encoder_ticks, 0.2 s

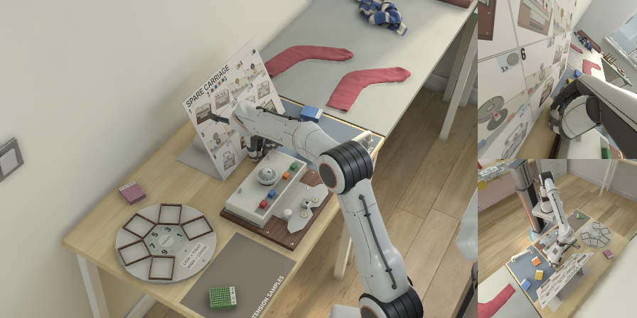R joints 46 32 83 -58 62 66, 465 -574 21, 0 0 -100, -29 -96 0, 18, tips 22 47 176, 34 87 178, 9 85 177, -14 58 91, -30 55 83. Torso joints 331. Base. Camera 277 847 1391, 12 -71 -70, -98 -19 1
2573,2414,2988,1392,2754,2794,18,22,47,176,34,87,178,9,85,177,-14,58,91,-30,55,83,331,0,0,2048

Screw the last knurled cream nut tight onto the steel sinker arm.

2573,2417,2986,1390,2754,2795,2,23,56,173,33,82,176,9,81,175,-14,57,87,-29,56,79,331,0,0,2048
